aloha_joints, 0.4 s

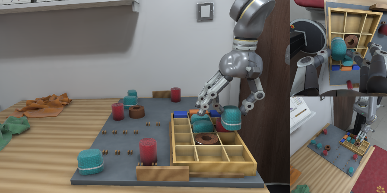R joints -30 24 14 126 -32 36 45, 402 271 166, 10 -5 -99, 99 14 9, 43, tips 0 -34 175, 30 95 176, 0 32 178, -30 95 176. Torso joints 810. Camera 504 932 423, 23 -92 -31, -97 -22 -6
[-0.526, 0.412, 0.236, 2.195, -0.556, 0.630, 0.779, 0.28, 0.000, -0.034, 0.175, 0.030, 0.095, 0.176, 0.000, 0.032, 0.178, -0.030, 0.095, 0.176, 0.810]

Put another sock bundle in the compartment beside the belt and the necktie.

[-0.497, 0.426, 0.266, 2.201, -0.588, 0.610, 0.817, 0.18, 0.000, -0.021, 0.172, 0.030, 0.095, 0.176, 0.000, 0.012, 0.172, -0.030, 0.095, 0.176, 0.809]
